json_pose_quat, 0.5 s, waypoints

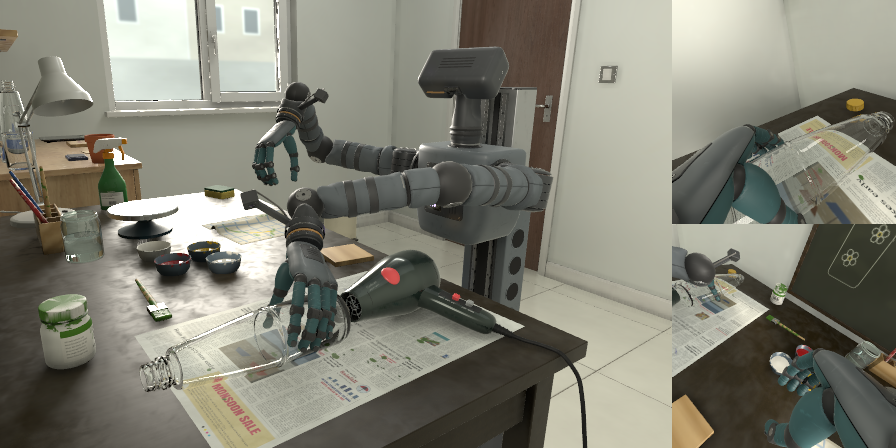R 438 -204 180, -5 25 -97, 98 20 0, 46, tips 15 17 124, 21 77 126, 4 77 125, -12 78 122, -27 80 109. L 677 224 48, 46 13 -88, -12 -97 -21, 96, tips 15 12 123, 21 -106 124, 4 -106 125, -13 -107 121, -29 -104 102. Camera 977 797 392, -54 -79 -28, -82 57 1
{"right": {"position": [0.438, -0.204, 0.180], "rotation": [0.099, -0.629, -0.767, -0.084], "gripper": 0.046, "thumb": [0.015, 0.017, 0.124], "index": [0.021, 0.077, 0.126], "middle": [0.004, 0.077, 0.125], "ring": [-0.012, 0.078, 0.122], "little": [-0.027, 0.080, 0.109]}, "left": {"position": [0.677, 0.224, 0.048], "rotation": [0.087, -0.965, 0.082, -0.234], "gripper": 0.096, "thumb": [0.015, 0.012, 0.123], "index": [0.021, -0.106, 0.124], "middle": [0.004, -0.106, 0.125], "ring": [-0.013, -0.107, 0.121], "little": [-0.029, -0.104, 0.102]}}

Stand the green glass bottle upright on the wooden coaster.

{"right": {"rotation": [0.102, -0.629, -0.766, -0.084], "index": [0.022, 0.076, 0.125], "little": [-0.028, 0.080, 0.109]}, "left": {"position": [0.677, 0.224, 0.046], "rotation": [0.092, -0.965, 0.083, -0.232], "gripper": 0.092, "thumb": [0.015, 0.007, 0.124], "index": [0.021, -0.097, 0.125], "middle": [0.004, -0.101, 0.125], "ring": [-0.013, -0.101, 0.122], "little": [-0.028, -0.101, 0.104]}}
